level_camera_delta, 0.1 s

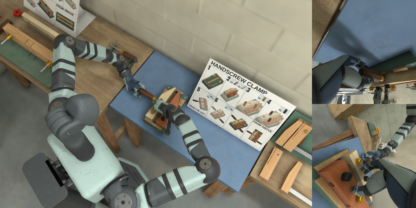R 30 1275 540, 16 93 32, -83 -5 56, 48, tips 12 9 104, 20 69 105, 5 70 105, -8 34 55. L -65 1307 651, 82 -1 -57, 25 -89 38, 24, tips 13 -21 104, 20 -58 105, 5 -57 105, -8 -34 54. Base. Camera 2215, 0 91 41, 100 0 0

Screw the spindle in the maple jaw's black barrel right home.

R500504499500500501501t504500501i500500500m500500500r500500500 L499501501547500467484t500490497i500505499m500504498r500500498 B500500500
